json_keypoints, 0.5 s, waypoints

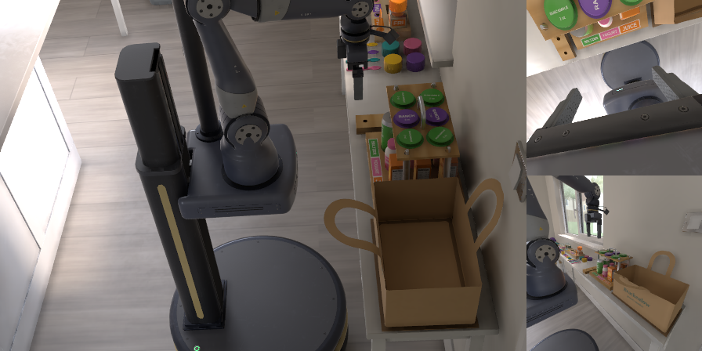R 343 63 338, 0 0 -100, 0 -100 0, 110. Base. Camera 257 -1338 1468, -9 69 -72, 99 2 -11
{"arm": {"points": [342.7, 64.1, 458.4, 342.7, 128.5, 338.1, 342.3, -1.5, 338.7]}, "base": [0.0, 0.0, 0.000]}

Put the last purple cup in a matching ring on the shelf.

{"done": true}
